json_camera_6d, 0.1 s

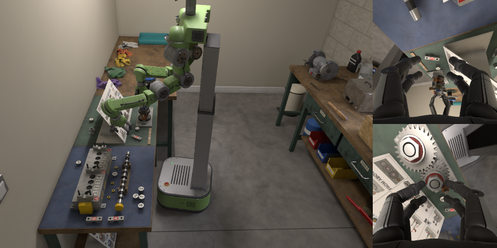R -314 -147 1998, -5 81 59, 87 32 -38, 38, tips 18 -27 147, 18 27 146, -18 27 146, -18 -26 146. L -386 34 1723, 9 50 86, -95 -23 23, 55, tips 19 36 146, 18 -36 146, -18 -35 146, -18 35 147. Base. Camera 2023, 5 -81 -58
{"right": {"position": [-0.314, -0.147, 1.998], "rotation": [0.495, -0.494, 0.715, 0.868, 0.324, -0.377], "gripper": 0.038, "thumb": [0.018, -0.027, 0.147], "index": [0.018, 0.027, 0.146], "middle": [-0.018, 0.027, 0.146], "ring": [-0.018, -0.026, 0.146]}, "left": {"position": [-0.386, 0.034, 1.723], "rotation": [-0.312, 0.833, -0.457, -0.946, -0.226, 0.232], "gripper": 0.055, "thumb": [0.019, 0.036, 0.146], "index": [0.018, -0.036, 0.146], "middle": [-0.018, -0.035, 0.146], "ring": [-0.018, 0.035, 0.147]}, "base": [0.000, 0.000, 0.000]}

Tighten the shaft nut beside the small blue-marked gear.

{"right": {"position": [-0.306, -0.146, 1.997], "rotation": [0.046, -0.582, 0.812, 0.998, 0.069, -0.007], "gripper": 0.038, "thumb": [0.018, -0.027, 0.147], "index": [0.018, 0.027, 0.146], "middle": [-0.018, 0.027, 0.146], "ring": [-0.018, -0.026, 0.146]}, "left": {"position": [-0.386, 0.034, 1.723], "rotation": [-0.312, 0.833, -0.458, -0.946, -0.226, 0.232], "gripper": 0.055, "thumb": [0.019, 0.035, 0.146], "index": [0.018, -0.035, 0.146], "middle": [-0.018, -0.035, 0.146], "ring": [-0.018, 0.034, 0.147]}, "base": [0.000, 0.000, 0.000]}
